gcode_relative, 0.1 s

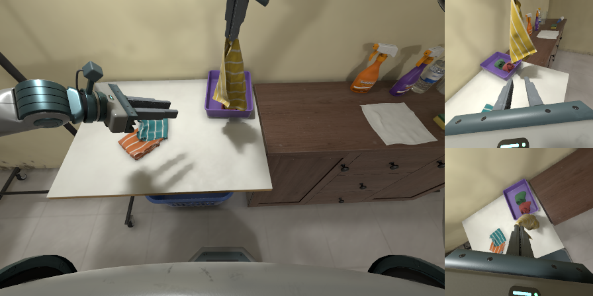R 601 -21 1216, 37 10 -93, -52 -80 -29, 2. L 518 150 1050, 50 -67 -55, -80 -60 0, 31. Base. Head 0 56. Camera 126 2 1444, 56 0 -83, 0 -100 0

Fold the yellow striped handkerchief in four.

T1 G91 G1 X0.0 Y0.0 Z0.0 A0.0 B0.0 C0.0 S0.0
